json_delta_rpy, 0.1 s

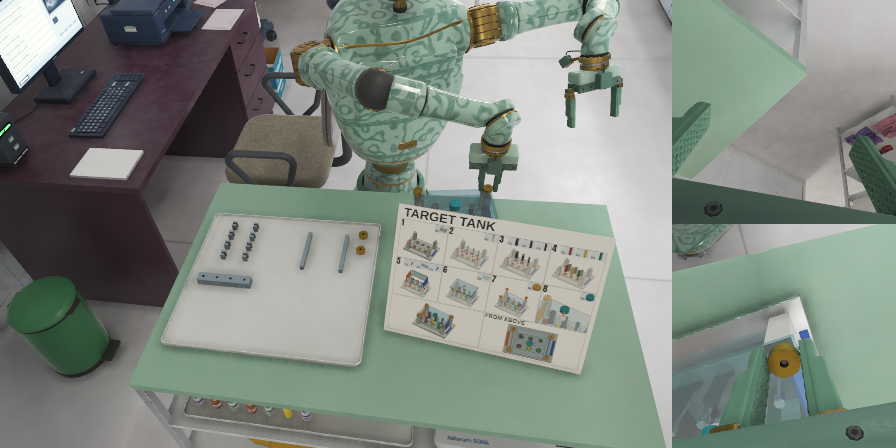R 453 99 114, 0 0 -100, 42 91 0, 24. L 428 378 231, 38 0 -92, 0 100 0, 110. Base. Camera 1312 -477 1056, -67 13 -73, 28 96 -8

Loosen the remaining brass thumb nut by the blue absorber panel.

{"right": {"rotation": {"roll": -0.1, "pitch": 0.0, "yaw": -0.2}, "grip": 0.00}}
